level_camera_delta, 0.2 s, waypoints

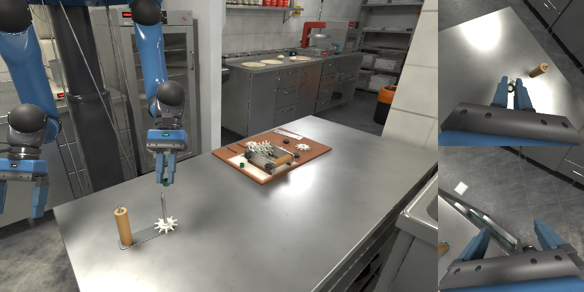R -480 412 470, -5 85 -53, -100 0 9, 94. L -133 360 532, -2 80 -60, -100 0 4, 17. Base. Camera 509, 0 45 89, 100 -1 0

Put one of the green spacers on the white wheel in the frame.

R500500500500500500500 L494505484499505500493 B500500500
